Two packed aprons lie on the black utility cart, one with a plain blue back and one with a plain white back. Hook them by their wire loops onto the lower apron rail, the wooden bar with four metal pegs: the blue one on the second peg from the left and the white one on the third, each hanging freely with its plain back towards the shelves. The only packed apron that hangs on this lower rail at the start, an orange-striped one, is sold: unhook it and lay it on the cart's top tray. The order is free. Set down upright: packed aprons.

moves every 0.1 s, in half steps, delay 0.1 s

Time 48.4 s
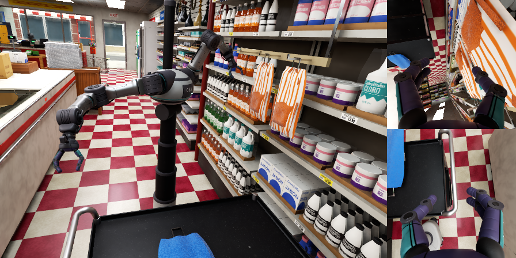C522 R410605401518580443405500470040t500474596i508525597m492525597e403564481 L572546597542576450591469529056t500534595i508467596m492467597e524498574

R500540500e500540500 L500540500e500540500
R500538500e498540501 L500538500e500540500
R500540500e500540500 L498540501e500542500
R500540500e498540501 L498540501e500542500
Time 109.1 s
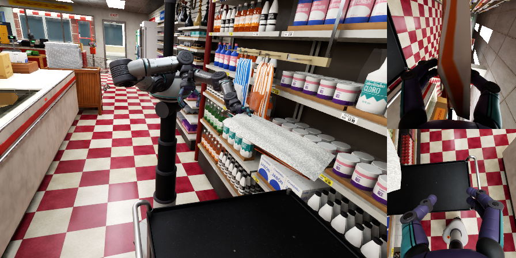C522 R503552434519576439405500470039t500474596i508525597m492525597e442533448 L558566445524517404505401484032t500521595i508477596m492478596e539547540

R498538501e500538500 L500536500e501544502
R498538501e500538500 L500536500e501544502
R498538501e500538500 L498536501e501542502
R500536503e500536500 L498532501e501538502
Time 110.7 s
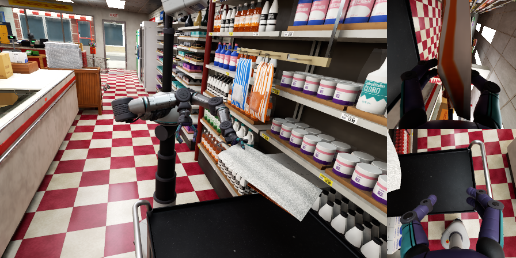C522 R503586434519576439405500470039t500474596i508525597m492525597e442566448 L558600445524517404505401484032t500521595i508477596m492478596e539581540

R500538503e500538500 L498536501e501544502
R500538503e500538500 L500536500e501542502
R500538500e500538500 L500534500e501542502
R500536500e500538500 L498534501e501542502
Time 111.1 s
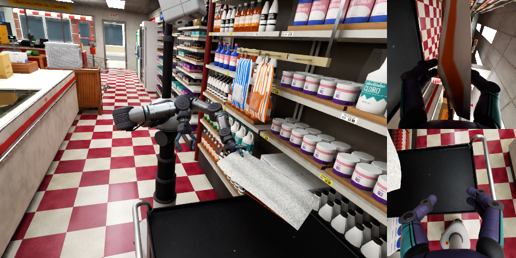C522 R503596434519576439405500470039t500474596i508525597m492525597e442575448 L558609445524517404505401484032t500521595i508477596m492478596e539589540

R498536501e500538500 L498536501e501542502
R498534501e500536500 L498532501e501540502
R498530501e501534502 L498528501e501536502
R500524503e501532502 L498522501e501530502
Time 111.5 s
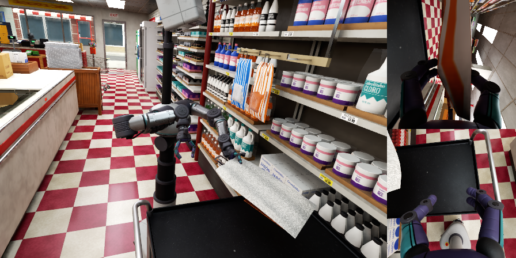C522 R503602434519577439405500470039t500474596i508525597m492525597e442583448 L558616445524517404505401484032t500521595i508477596m492478596e539597540

R501516502e503522500 L498514501e501524502
R500510500 L500506500e500514500
L500502500e501512502
Le501508502
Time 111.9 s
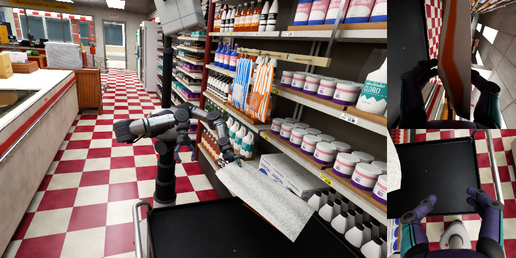C522 R503605434519576439405500470039t500474596i508525597m492525597e442586448 L558618445524517404505401484032t500521595i508477596m492478596e539600540

hold
L498498501
hold
hold
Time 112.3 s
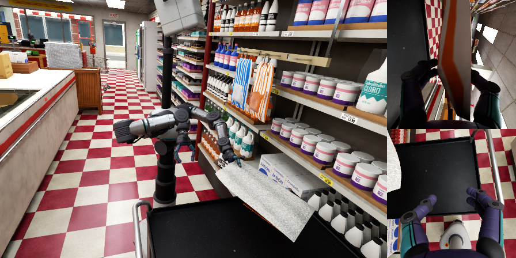C522 R503605434519576439405500470039t500474596i508525597m492525597e442586448 L558619445524517404505401484032t500521595i508477596m492478596e539600540

R498508501 L498506501
R498520501e500518500 L498518501e501524502
R498532501e500532500 L500530500e501538502
R500542500e500540500 L500540500e500548500
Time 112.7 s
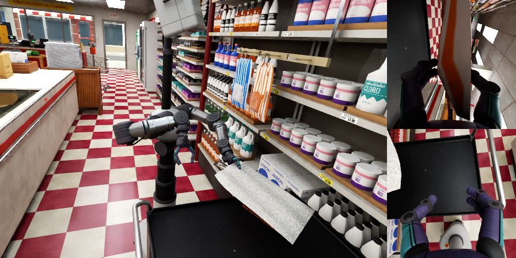C522 R503609435519577439405500470039t500474596i508525597m492525597e442590448 L558623445524517404505401484032t500521595i508477596m492478596e539604540

R500550500e500544500 L500546500e501552502
R500546503e500544500 L498544501e501550502
R500542503e500544500 L498542501e501548502
R498544501e500544500 L498542501e501550502
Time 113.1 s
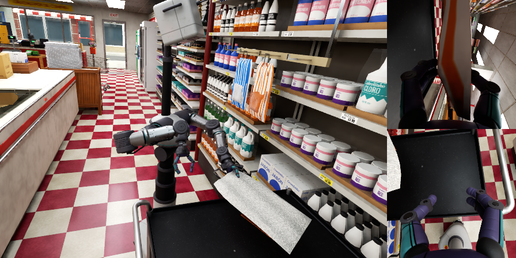C522 R503620435519576439405500470039t500474596i508525597m492525597e442600448 L558633445524517404505401484032t500521595i508477596m492478596e539614540

R500540500e500542500 L498538501e501546502
R500540500e502542499 L500538500e501544502
R498536501e500538500 L500534500e500542500
R498538501e500538500 L498536501e501542502
